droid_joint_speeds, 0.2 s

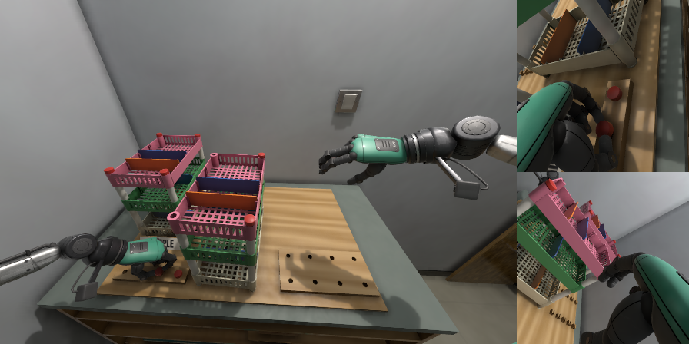R joints 41 95 -35 118 143 -43 -78, 433 -245 1196, 45 30 -84, 17 90 41, 70, tips 15 4 124, 23 89 125, 6 89 125, -10 41 66, -21 39 59. L joints 55 78 -82 109 102 -37 -48, 389 254 909, 0 0 -100, -44 90 0, 7, tips 18 -30 106, 19 -62 108, 7 -44 68, -10 -40 61, -21 -40 55. Torso joints 364. Base. Camera 101 -9 1442, 83 -9 -56, -10 -99 0

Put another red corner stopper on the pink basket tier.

[0.00, 0.00, 0.00, 0.00, 0.00, 0.00, -0.01, 0.27, 0.000, 0.000, 0.000, 0.000, 0.000, 0.000, 0.000, 0.000, 0.000, 0.000, 0.000, 0.000, 0.000, 0.000, 0.000, 0.09, 0.11, 0.08, 0.18, -0.04, -0.13, 0.17, 1.00, 0.000, 0.000, 0.000, 0.000, 0.000, 0.000, 0.000, 0.000, -0.007, 0.000, -0.002, -0.008, -0.001, -0.001, -0.006, 0.000, 0.000, 0.000, 0.00]
